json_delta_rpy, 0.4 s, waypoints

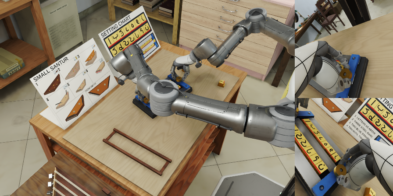R 627 -101 892, 0 1 -100, 98 18 0, 20, tips 16 33 134, 27 72 135, 7 66 134, -11 47 60. L 676 132 894, -3 2 -100, 84 54 -1, 21, tips 15 -30 133, 27 -67 135, 4 -68 134, -11 -46 60. Base. Camera 115 921 1843, 41 -59 -70, -82 -57 0

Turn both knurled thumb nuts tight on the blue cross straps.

{"right": {"position": {"x": -0.3, "y": 4.5, "z": 0.1}, "rotation": {"roll": -0.2, "pitch": -0.2, "yaw": 1.0}, "grip": 0.06, "thumb": {"thumb_x": 0.0, "thumb_y": 2.1, "thumb_z": 0.0}, "index": {"index_x": -1.2, "index_y": -1.6, "index_z": 0.2}, "middle": {"middle_x": -0.6, "middle_y": -1.0, "middle_z": 0.0}, "ring": {"ring_x": 0.0, "ring_y": -0.7, "ring_z": 0.3}}, "left": {"position": {"x": -0.5, "y": -1.5, "z": 0.1}, "rotation": {"roll": 0.0, "pitch": 0.1, "yaw": 1.3}, "grip": 0.08, "thumb": {"thumb_x": 0.0, "thumb_y": -1.8, "thumb_z": 0.1}, "index": {"index_x": -1.2, "index_y": 0.6, "index_z": 0.1}, "middle": {"middle_x": 0.4, "middle_y": 1.6, "middle_z": 0.3}, "ring": {"ring_x": 0.0, "ring_y": 0.7, "ring_z": 0.4}}, "base": {"forward": 0.0, "left": 0.1, "turn_left": 0.0}}
